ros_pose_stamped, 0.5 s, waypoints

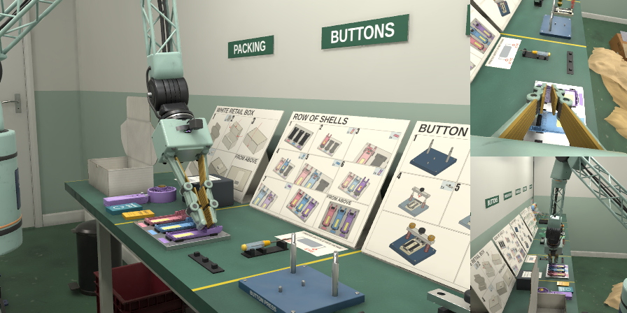R 463 -624 848, 0 -59 -81, -100 -1 0, 13. Camera -4 -1573 1142, 49 86 -15, 87 -50 0
pose: {position: {x: 0.4632, y: -0.6235, z: 0.8475}, orientation: {x: 0.675, y: -0.669, z: 0.218, w: 0.220}}
gripper: {position: 0.0128}

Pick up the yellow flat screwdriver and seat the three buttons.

pose: {position: {x: 0.4650, y: -0.6292, z: 0.8653}, orientation: {x: 0.655, y: -0.695, z: 0.223, w: 0.198}}
gripper: {position: 0.0237}
